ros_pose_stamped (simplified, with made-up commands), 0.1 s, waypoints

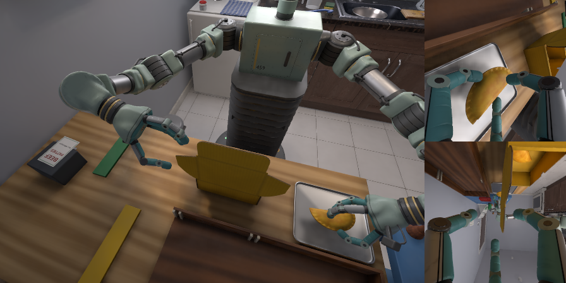R 643 -184 256, 5 88 -47, -88 25 39, 74, tips 0 -45 147, 39 22 147, -39 22 147. L 626 260 72, 8 -64 -77, 9 -76 64, 51, tips 0 29 137, 32 -14 137, -33 -15 138. Base. Camera 876 -21 630, -59 -18 -79, -29 96 0
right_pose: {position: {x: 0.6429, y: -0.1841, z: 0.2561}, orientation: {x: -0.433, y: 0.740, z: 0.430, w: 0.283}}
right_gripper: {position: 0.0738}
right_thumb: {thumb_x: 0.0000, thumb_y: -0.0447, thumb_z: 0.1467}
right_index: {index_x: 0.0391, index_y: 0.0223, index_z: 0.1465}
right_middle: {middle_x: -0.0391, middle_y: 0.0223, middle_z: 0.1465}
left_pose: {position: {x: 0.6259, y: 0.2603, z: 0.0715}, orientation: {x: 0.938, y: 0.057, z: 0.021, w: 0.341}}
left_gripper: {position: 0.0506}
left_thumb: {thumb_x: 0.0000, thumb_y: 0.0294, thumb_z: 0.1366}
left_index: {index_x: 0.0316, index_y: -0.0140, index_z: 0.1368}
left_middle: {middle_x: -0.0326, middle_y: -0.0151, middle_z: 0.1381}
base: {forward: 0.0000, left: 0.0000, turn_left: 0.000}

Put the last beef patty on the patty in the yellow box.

right_pose: {position: {x: 0.6427, y: -0.1844, z: 0.2560}, orientation: {x: -0.437, y: 0.738, z: 0.428, w: 0.284}}
right_gripper: {position: 0.0741}
right_thumb: {thumb_x: 0.0000, thumb_y: -0.0447, thumb_z: 0.1466}
right_index: {index_x: 0.0394, index_y: 0.0221, index_z: 0.1468}
right_middle: {middle_x: -0.0394, middle_y: 0.0221, middle_z: 0.1468}
left_pose: {position: {x: 0.6173, y: 0.2433, z: 0.0799}, orientation: {x: 0.938, y: 0.064, z: 0.025, w: 0.341}}
left_gripper: {position: 0.0365}
left_thumb: {thumb_x: 0.0000, thumb_y: 0.0300, thumb_z: 0.1363}
left_index: {index_x: 0.0226, index_y: -0.0129, index_z: 0.1341}
left_middle: {middle_x: -0.0226, middle_y: -0.0131, middle_z: 0.1345}
base: {forward: -0.0003, left: 0.0001, turn_left: 0.000}
